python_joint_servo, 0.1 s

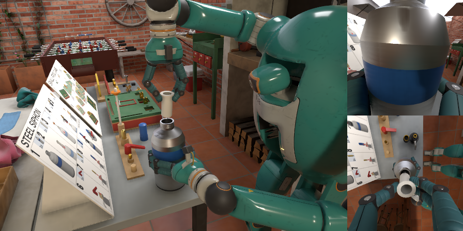R joints 108 35 -69 84 102 -98 -109, 460 0 285, 1 -1 -100, -100 -4 -1, 20, tips 0 -19 145, 12 17 146, -12 19 146. L joints 24 20 -22 93 -75 44 -168, 465 -27 96, 31 -95 0, -95 -31 0, 73, tips 0 45 145, 12 -45 146, -12 -45 146. Torso joints 478. Base. Camera 592 561 501, -23 -87 -43, -96 28 -4
right.servo_j([1.891, 0.610, -1.212, 1.462, 1.773, -1.714, -1.899])
right.gripper.move(0.020)
right.move_thumb(0.000, -0.019, 0.145)
right.move_index(0.012, 0.017, 0.146)
right.move_middle(-0.012, 0.019, 0.146)
left.servo_j([0.410, 0.343, -0.381, 1.626, -1.308, 0.764, -2.938])
left.gripper.move(0.073)
left.move_thumb(0.000, 0.045, 0.145)
left.move_index(0.012, -0.045, 0.146)
left.move_middle(-0.012, -0.045, 0.146)
torso.move(0.478)
base.move(0.000, 0.000, 0.000)

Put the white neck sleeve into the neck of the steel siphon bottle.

right.servo_j([1.883, 0.611, -1.210, 1.454, 1.778, -1.715, -1.909])
right.gripper.move(0.005)
right.move_thumb(0.000, -0.011, 0.142)
right.move_index(0.012, 0.011, 0.144)
right.move_middle(-0.012, 0.013, 0.144)
left.servo_j([0.413, 0.343, -0.381, 1.623, -1.307, 0.765, -2.935])
left.gripper.move(0.058)
left.move_thumb(0.000, 0.019, 0.141)
left.move_index(0.012, -0.020, 0.143)
left.move_middle(-0.012, -0.020, 0.143)
